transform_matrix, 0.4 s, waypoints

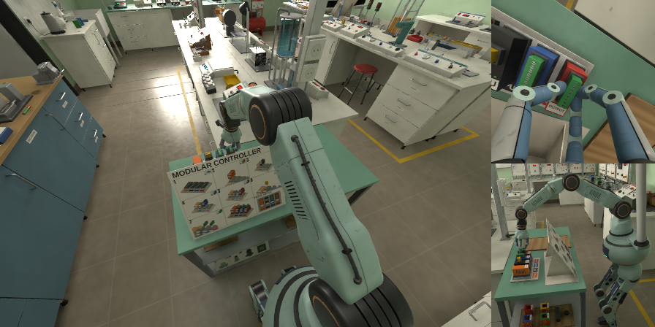R 645 36 103, 15 1 -99, -3 -100 -1, 11, tips 0 -19 145, 6 8 144, -6 9 144. Base. Camera 43 183 728, 60 -22 -77, -35 -94 0
matrix: 0.989 -0.031 0.148 0.645 -0.033 -0.999 0.007 0.036 0.148 -0.012 -0.989 0.103; gripper: 0.011; thumb: 0.000 -0.019 0.145; index: 0.006 0.008 0.144; middle: -0.006 0.009 0.144
base: 0.000 0.000 0.000

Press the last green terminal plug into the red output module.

matrix: 0.989 -0.031 0.146 0.645 -0.032 -0.999 0.005 0.036 0.146 -0.010 -0.989 0.102; gripper: 0.041; thumb: 0.000 -0.032 0.146; index: 0.023 0.014 0.146; middle: -0.024 0.015 0.146
